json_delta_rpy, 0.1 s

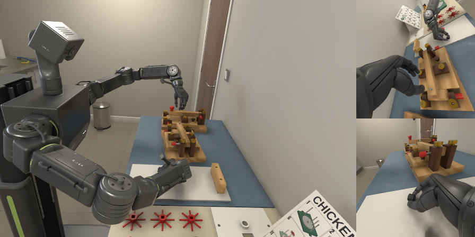R 465 21 881, -61 34 -72, 48 87 0, 9, tips 14 24 104, 13 54 106, 5 38 53, -8 36 47, -18 35 43. L 544 331 1072, 0 0 -100, -50 87 0, 30, tips 13 -18 104, 20 -60 105, 5 -61 106, -8 -34 56, -18 -32 50. Base. Camera 443 -716 1469, 9 91 -41, 99 -6 10

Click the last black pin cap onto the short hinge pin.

{"right": {"position": {"x": 0.2, "y": -0.6, "z": 0.6}, "rotation": {"roll": -2.1, "pitch": -3.9, "yaw": 0.6}, "grip": 0.16, "thumb": {"thumb_x": -0.1, "thumb_y": -2.0, "thumb_z": 0.1}, "index": {"index_x": 0.1, "index_y": 2.1, "index_z": 0.0}}}
